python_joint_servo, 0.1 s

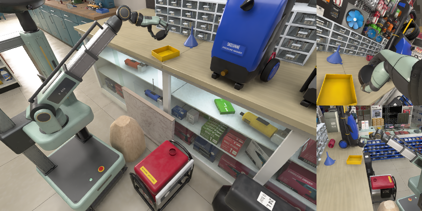R joints -65 124 124 137 -20 -63 30, 399 649 1124, 24 42 -88, 74 51 44, 59, tips 15 9 124, 21 83 125, 4 84 126, -13 80 121. Torso joints 368. Camera 948 -162 1437, -44 60 -67, 83 56 -4
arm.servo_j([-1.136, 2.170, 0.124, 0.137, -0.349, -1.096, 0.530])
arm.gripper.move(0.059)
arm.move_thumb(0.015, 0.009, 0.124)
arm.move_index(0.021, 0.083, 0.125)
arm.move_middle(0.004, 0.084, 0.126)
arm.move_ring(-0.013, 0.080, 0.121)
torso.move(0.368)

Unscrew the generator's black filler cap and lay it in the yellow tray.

arm.servo_j([-1.214, 2.155, 0.137, 0.150, -0.468, -1.210, 0.752])
arm.gripper.move(0.044)
arm.move_thumb(0.015, 0.028, 0.122)
arm.move_index(0.020, 0.074, 0.125)
arm.move_middle(0.004, 0.076, 0.125)
arm.move_ring(-0.012, 0.078, 0.121)
